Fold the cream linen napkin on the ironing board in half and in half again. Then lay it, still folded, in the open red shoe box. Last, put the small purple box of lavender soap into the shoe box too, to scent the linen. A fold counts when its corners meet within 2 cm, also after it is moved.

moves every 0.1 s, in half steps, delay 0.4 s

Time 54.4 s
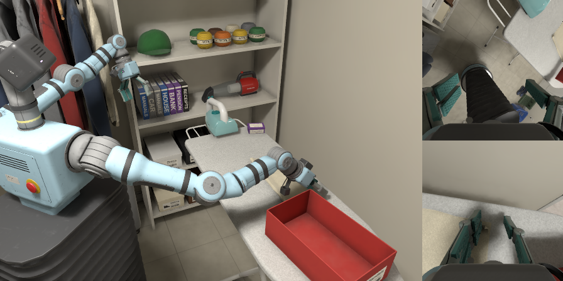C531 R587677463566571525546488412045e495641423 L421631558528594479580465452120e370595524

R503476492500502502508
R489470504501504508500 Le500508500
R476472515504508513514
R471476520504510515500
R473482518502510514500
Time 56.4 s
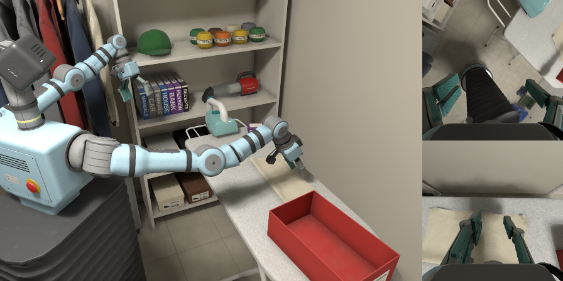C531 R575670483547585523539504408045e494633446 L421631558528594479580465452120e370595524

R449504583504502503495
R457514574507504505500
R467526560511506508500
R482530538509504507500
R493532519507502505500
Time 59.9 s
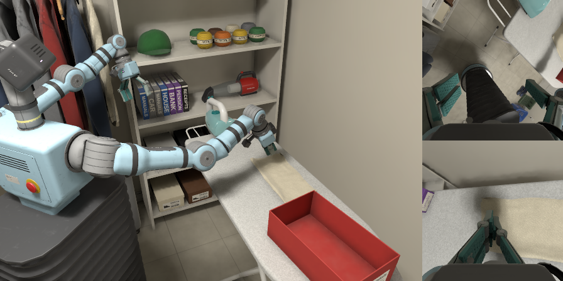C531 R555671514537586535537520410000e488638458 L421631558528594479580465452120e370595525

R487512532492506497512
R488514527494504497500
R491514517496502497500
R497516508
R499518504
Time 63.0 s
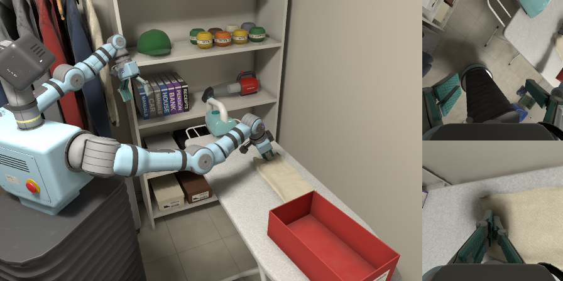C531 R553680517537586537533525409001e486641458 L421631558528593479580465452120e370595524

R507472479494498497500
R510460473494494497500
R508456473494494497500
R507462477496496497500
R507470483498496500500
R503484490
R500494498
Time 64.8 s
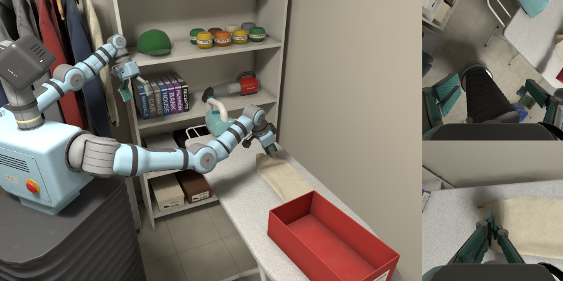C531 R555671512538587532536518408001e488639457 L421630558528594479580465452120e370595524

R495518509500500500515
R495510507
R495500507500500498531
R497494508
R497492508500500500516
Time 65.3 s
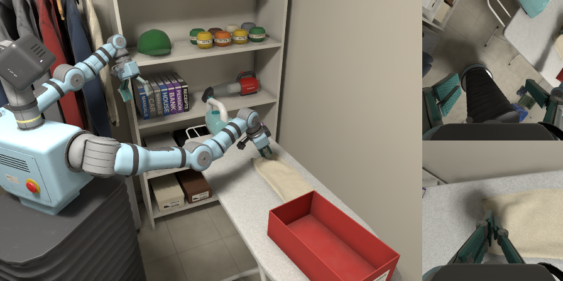C531 R551677517539587529533516407001e485641462 L421631558528594479580465452120e370595524

R497490506
R497490504500500500513
R500486498
R499484492500500500521 Le500508500
R500480486
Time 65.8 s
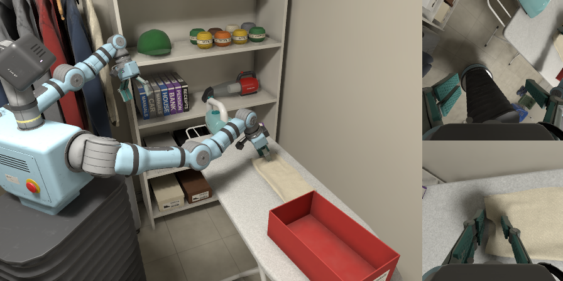C531 R550678519540587529533516407040e484641463 L421631558528594479580465452120e370595524

R500478486500500500519
R500482488
R499488492
R499492496
hold
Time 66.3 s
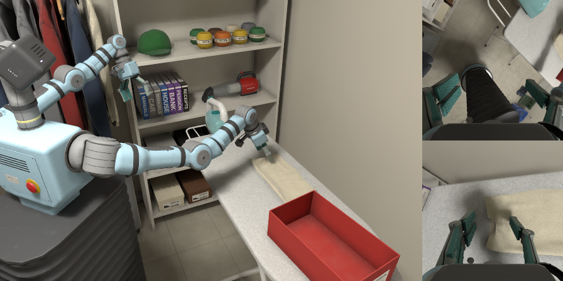C531 R550675518540587529533516407071e484640462 L421631558528594479580465452120e370596525

hold
R502504484493500503503
R507506467487500506509
R511510443484500512500
R513514425483498516507
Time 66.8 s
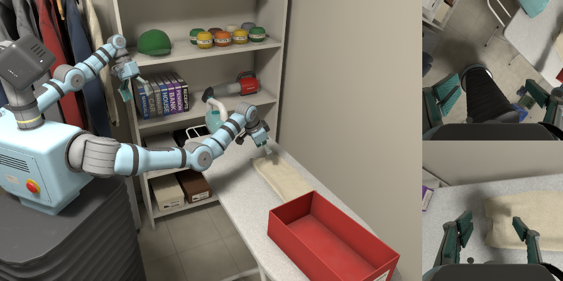C531 R550671517540587529533516407080e485640461 L421631558528594479580465452120e370595525

R515516415483496516500
R514516417486496514504
R510516431488498514500
R508518449490498513500
R504520472
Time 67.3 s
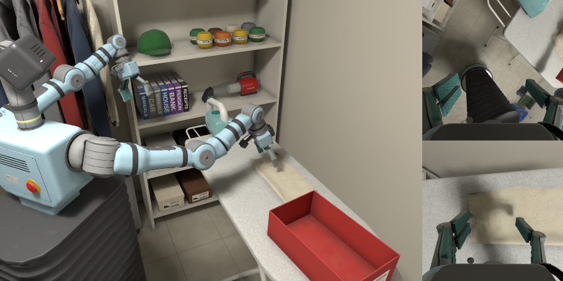C531 R552674505532593520533509406096e488637458 L421631558528593479580465452120e370595525

R501522490
R498524498
R498522500
R486514498
R472506496
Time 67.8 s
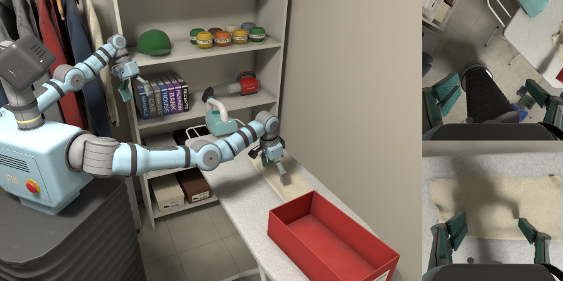C531 R555679489521597512535504406100e492634452 L421631558528594479580465452120e370595525

R466504495
R468504495500500502500
R480506497
hold
hold
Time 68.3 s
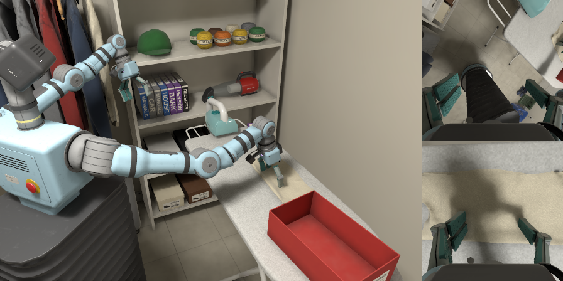C531 R553683489522597511535503406100e491640449 L421631558528593479580465452120e370595524

hold
R478504499
R456504495
R445504492 Le500508500
R443504491
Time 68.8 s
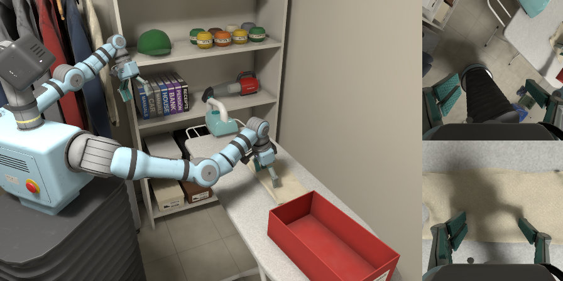C531 R548683488522597511535503406100e490644445 L421631558528593479580465452120e370595524

R443506491
R443506491
R443506491
R443506491
R447506492
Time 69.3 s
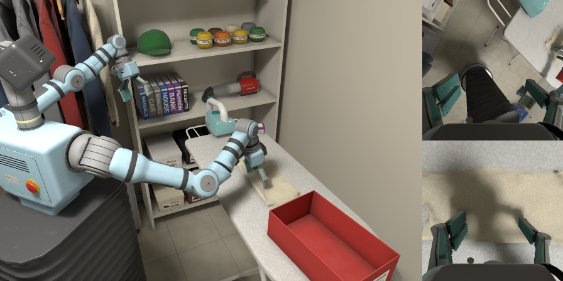C531 R538683487523597511535503406100e489650437 L421631558528594479580465452120e370596525

R455504493
R472498496
R490490499
R500472500505500505500
R501458504513498508497
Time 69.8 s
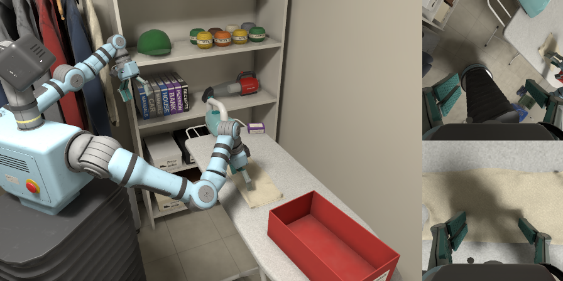C531 R523683485523597512535503406100e488654429 L421631558528593479580465452120e370595525

R505452523519496511500
R511456546522496513494
R515470573520496513500
R517484588517498511500
R517492588509500505497
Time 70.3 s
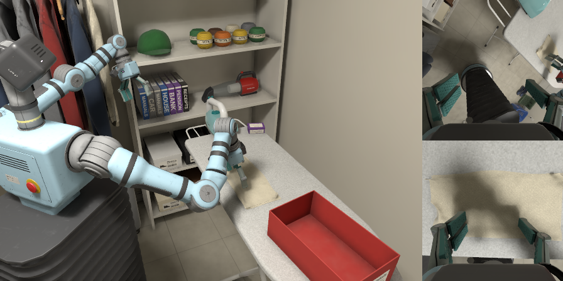C531 R520679484521597514535506406100e490651426 L421631558528594479580465452120e370595525

R514492583506500501496 Le500508500
R509492562
R506492541
R503496521
R501498506
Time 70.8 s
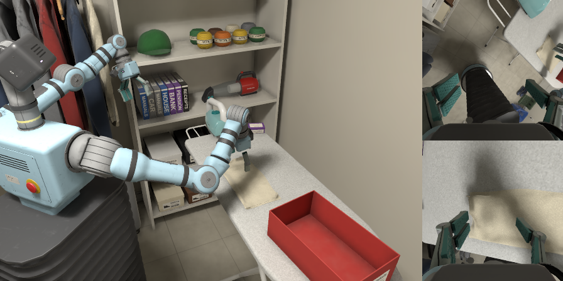C531 R525671503508595530536526410091e489648444 L421631558528594479580465452120e370595524

hold
hold
hold
R500500500
hold
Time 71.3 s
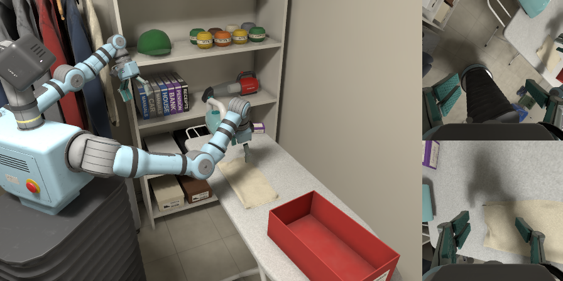C531 R526669513508595532536527411090e486645455 L421631558528594479580465452120e370595525

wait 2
R493504503492500501490
R487510508485500504470
R478518513477500505500
R471522516471500506461
R469522518467500507500
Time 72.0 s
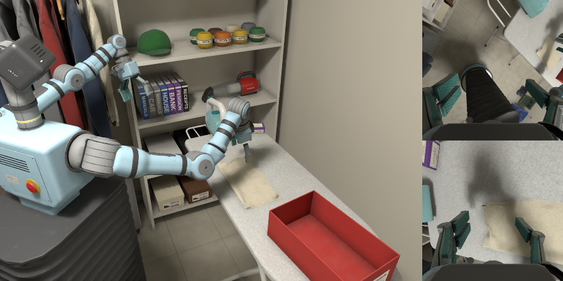C531 R526669512509595531536526410090e486645455 L421631558528594479580465452120e370595525

R471522516469500507493
R478522511477500505500
R487522506488500502500 Le500508500
R493524503
R500524500498500500500
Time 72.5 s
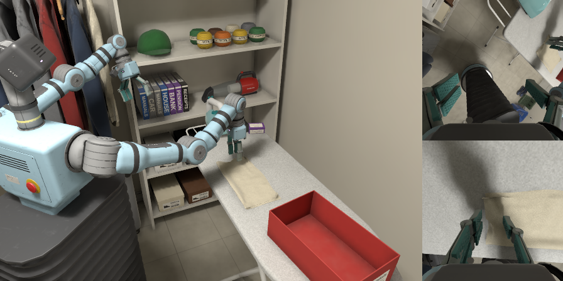C531 R520675516503600507535506406040e480639469 L421631558528594479580465452120e370595524

R500516500
hold
hold
hold
R501504496
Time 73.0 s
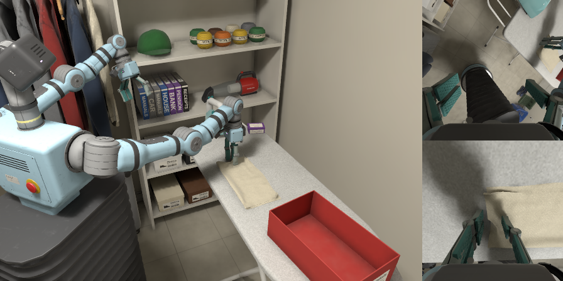C531 R517681517501600498535498406037e477634475 L421631558528594479580465452120e370595525

R503504494500500500493
R503504492498500500500
R505504491498500500485
R506504489
R503504490500500500490
R503506492498500500490 Le500508500
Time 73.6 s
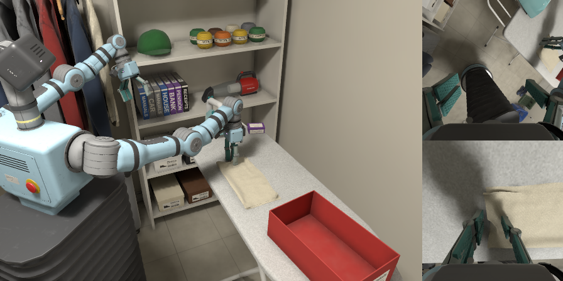C531 R517681517501600498535498406037e477635475 L421631558528593479580465452120e370595524

R503506492500500500493
R503506492500500500494
R503506490502500502494
hold
R503506496502500500500
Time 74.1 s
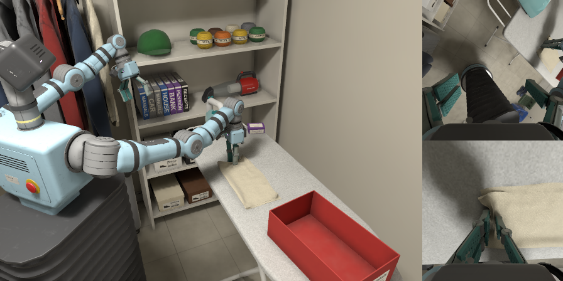C531 R518681515501600497535496406012e478636473 L421630558528594479580465452120e370595525

R503506496502500500500
hold
hold
R503500496
R506482487497500506500
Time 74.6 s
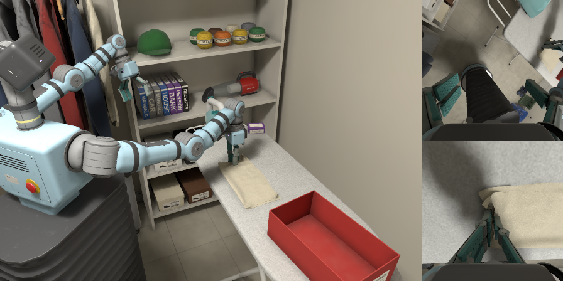C531 R519681513501600498535498406004e478638472 L421630558529593479580465452120e370595525

R511460477494500511500
R511450477492502511500
R507454481493500509500
R504472488495500505500 Le502508500
R501490496
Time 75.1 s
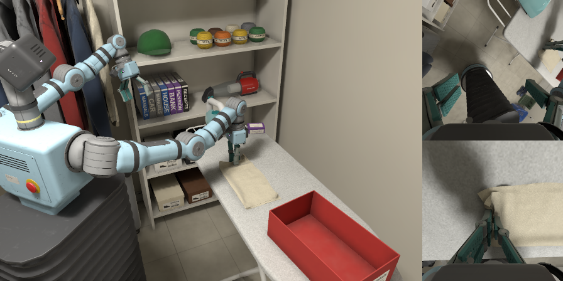C531 R520679511498600497535498406003e479637471 L421631558528593479580465452120e370595524

hold
R500500500
hold
hold
hold
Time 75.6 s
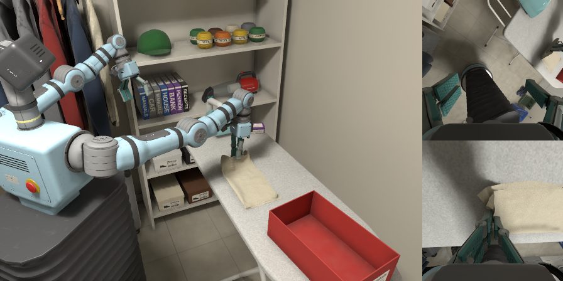C531 R521671508492599493535496406003e482625472 L421631558528594479580465452120e371596525

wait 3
R500502500 L500494500
Re500492500 L500486500e500490500
Re498488498 L498480500e502484502
Re498484498 L500472500e502474500
Re498484498 L500470500e500468500
